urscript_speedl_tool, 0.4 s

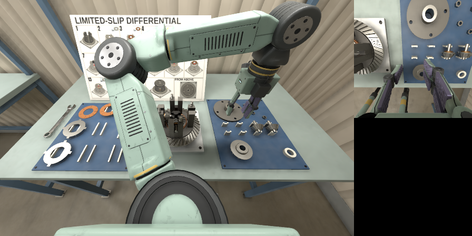R 219 308 292, -1 100 0, 100 1 -1, 49. Base. Head 0 50. Camera 459, 0 77 64, 100 0 0

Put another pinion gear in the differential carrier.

speedl(in_tool([-0.003, 0.229, 0.107, 0.00, -0.01, 0.02]), a=5)
rq_move(151)
set_base([0.000, 0.000, 0.000])
set_head([0.00, 0.00])
